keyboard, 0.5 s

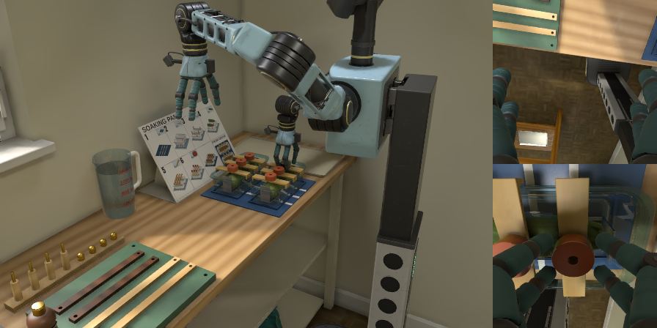R 136 720 1615, 0 100 0, 50 0 87, 37, tips 18 -27 131, 19 27 131, -19 27 131, -19 -27 131. L -127 359 1158, 0 100 0, 42 0 91, 112, tips 19 66 131, 19 -66 131, -19 -66 131, -19 66 131. Base. Camera 824, -1 41 91, 100 2 0

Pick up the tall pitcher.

R> a1 r36 z14 thumb -1 -9 0 index 0 9 0 middle 0 9 0 ring 0 -9 0
